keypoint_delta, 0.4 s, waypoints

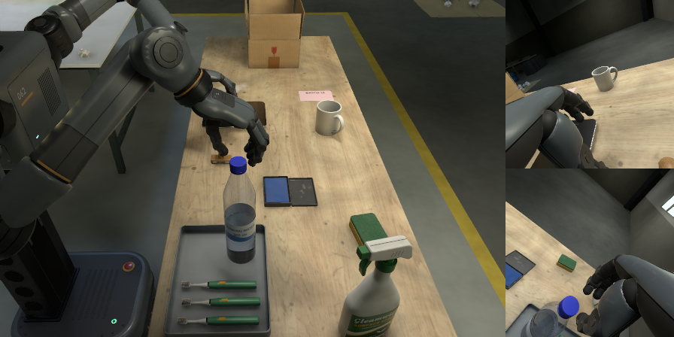R -34 436 574, -1 100 2, 100 1 2, 30, tips 17 27 122, 26 71 124, 6 76 123, -15 78 121. L -101 617 1039, 28 95 -15, -85 18 -50, 78, tips 16 1 124, 28 -93 125, 6 -94 125, -17 -93 121. Camera 1581, 0 64 77, 100 0 0

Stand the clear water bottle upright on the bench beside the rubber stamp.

R505515509485501500515501501t500489502i500506501m500502501r499501500 L500483548497500498503499504t500500500i500500500m500500500r500499500
